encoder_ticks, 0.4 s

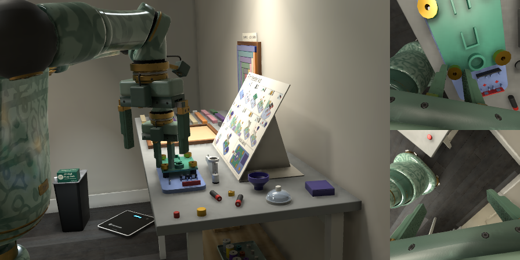R joints 112 43 -94 114 136 -110 43, 444 -173 216, 0 0 -100, 89 -46 0, 110. L joints 113 46 -128 118 105 -72 158, 423 222 55, 0 1 -100, 92 -39 0, 28. Torso joints 287. Base. Camera 532 -935 414, -2 97 -22, 100 0 -5
3325,2539,975,3344,3595,793,2540,110,3339,2566,593,3396,3242,1227,3848,28,287,0,0,2048

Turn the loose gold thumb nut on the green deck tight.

3325,2538,975,3344,3594,793,2540,110,3338,2566,593,3396,3241,1227,3844,0,287,0,0,2048
